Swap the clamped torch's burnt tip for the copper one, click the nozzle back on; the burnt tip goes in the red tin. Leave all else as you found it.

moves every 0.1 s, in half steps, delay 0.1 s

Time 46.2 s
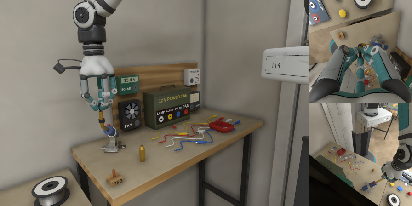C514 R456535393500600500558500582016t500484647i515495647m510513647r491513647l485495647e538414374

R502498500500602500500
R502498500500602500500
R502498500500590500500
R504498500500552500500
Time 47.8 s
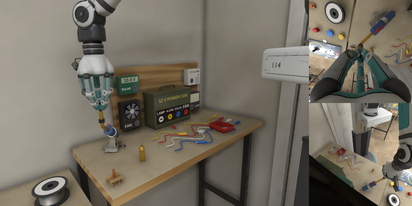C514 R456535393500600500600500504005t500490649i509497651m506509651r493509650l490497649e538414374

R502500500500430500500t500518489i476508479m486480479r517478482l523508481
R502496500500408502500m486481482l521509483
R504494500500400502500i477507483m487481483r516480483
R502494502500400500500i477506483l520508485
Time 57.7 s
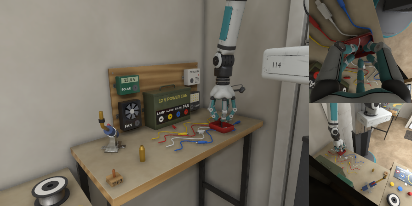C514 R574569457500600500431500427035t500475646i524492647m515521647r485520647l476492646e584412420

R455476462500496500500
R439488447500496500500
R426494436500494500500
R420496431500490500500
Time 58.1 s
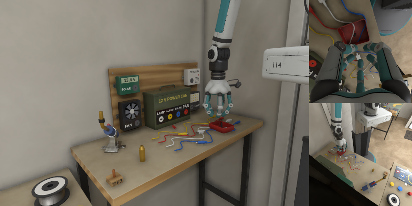C514 R565563449500600500433500426035t500475646i524492647m515521647r485521647l476492646e580407413

R417496427500490500500
R415494427500490502500
R417494427500490502500
R417496427498490500500
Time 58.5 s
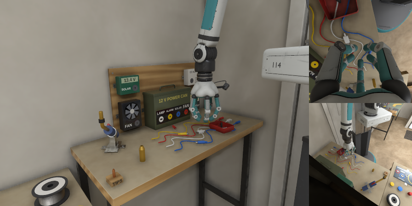C514 R546563434500600501438501421035t500475646i524492647m515521647r485521647l476492646e568405404

R415496427498490500500
R415494427498492502500
R417494427498492502500
R417494427500490502500
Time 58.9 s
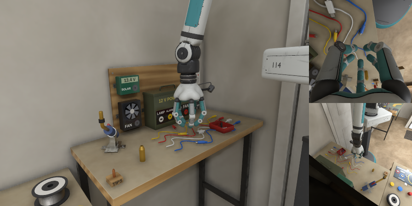C514 R528562418501600500444501417035t500475646i524492647m515521647r485521647l476492646e558405394

R415496427500490502500
R416496429498490500500
R418494429498490500500
R418494429498490502500
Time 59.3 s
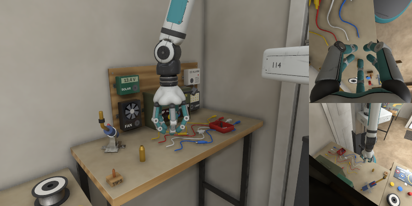C514 R509561402501600501451501413035t500475646i524492647m515521647r485521647l476492646e549406383

R418494429498490502500
R418494429498490502500
R420494431500492502500
R424494434500494500500
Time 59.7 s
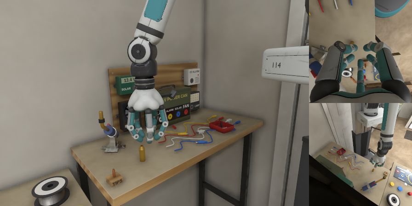C514 R490560386500600500457500410035t500475646i524492647m515521647r485521647l476492646e542410373

R433494440498494500500
R441496447
R452504458
R463516469
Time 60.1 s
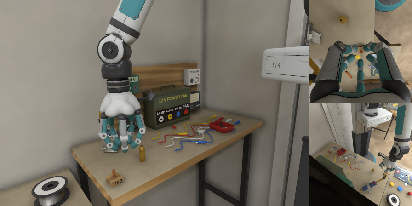C514 R475559372501600500461500408035t500475646i524492647m515521647r485521647l476492646e536415366

R476526482
R489530493
R500524498
R502514500
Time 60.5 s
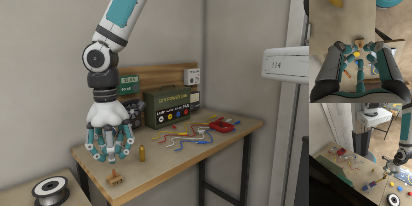C514 R469565367501600500461500408035t500475646i524492647m515521647r485521647l476492646e530422363

hold
hold
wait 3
R502500504
hold
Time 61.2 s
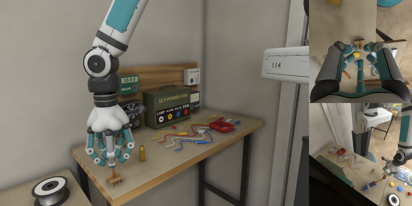C514 R469567367500600500461500408035t500475646i524492647m515521647r485521647l476492646e530422363

hold
hold
R502504502500486500500t500503500i497501500m498497500r502497500l503501500
R502510502502468502500t500501499i498501499m499498499r501498499l502501499
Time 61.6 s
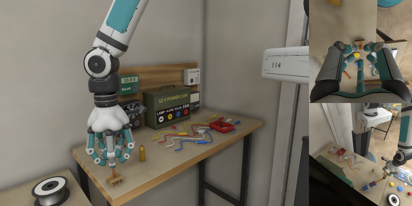C514 R469567368500600500462500407035t500475646i524492647m515521647r485520647l476492646e530422364

R502518504502444502500t500505498i492502497m495493497r505493497l508503497
R502522504500422500500t500502500i498500500m499498500r501498500l502501500
R500522504500414500500t500501500i497501499m498498499r502498499l502501499
R500522502500416500500t500505498i492503496m495493496r505493496l508502496
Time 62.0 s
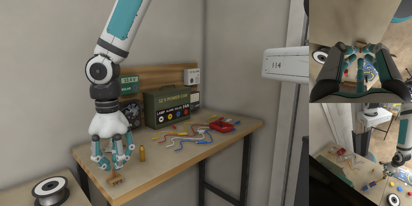C514 R469571368500600500509500400025t500479646i520493645m512517645r488516645l481494645e528425364

R504524500500440500500t500501501i500500501m500500501r500501501l499499501
R502520500500468500500t500501500i498501500m499498500r501498500l502500500
R502514502500486500500t500497502i505498503m503504503r497504503l495498503
R502508502t500499501i503499502l497499502
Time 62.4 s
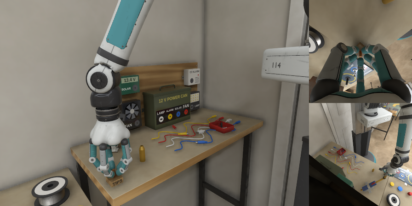C514 R469576368500600500545500411021t500480646i517495645m510514645r490514645l483494645e526428364

hold
hold
hold
R502498500500502500500t500503500i496501500m498498500r502498500l503501500
R500498498t500505500i495502500m497496500r503496500l505502500
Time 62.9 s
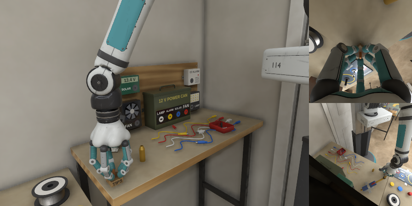C514 R469577368500600500546500411025t500479647i520494647m512517646r488517646l480493647e525429364

Rt500505500i494502500l505502500
Rt500505500i494502500m497496500r503496500l505502500
R502498500500498500500t500505500i494502500m497496500r503496500l505502500
Rt500505500i494502500m497496500r503496500l506502500
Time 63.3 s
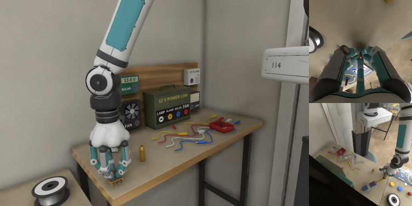C514 R469577368500600500545500411014t500485647i513496647m509513647r491512647l486495647e525429364

Rt500505500i494502499m497496500r503496500l506502499
Rt500506500i492502502m497495500r503495500l506502500
Rt500506499i492502501m496495499r504495499l508502501
Rt500507499i493502499m496494501r502497500l506502502
